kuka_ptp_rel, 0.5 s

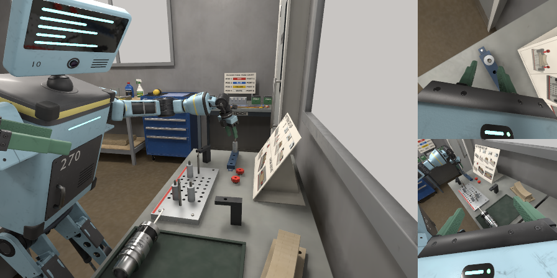R joints 35 63 47 128 -61 90 -6, 333 -352 390, 56 71 -43, 79 -62 1, 110. L joints 98 53 -65 61 -118 84 48, 629 543 123, 25 22 -94, 67 -75 1, 45. Torso joints 451. Base. Camera 641 -687 508, -11 94 -32, 99 11 -2

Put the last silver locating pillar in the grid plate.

L: PTP_REL {A1 -2.91, A2 -3.08, A3 -0.71, A4 -6.36, A5 -1.10, A6 -5.78, A7 -1.86}
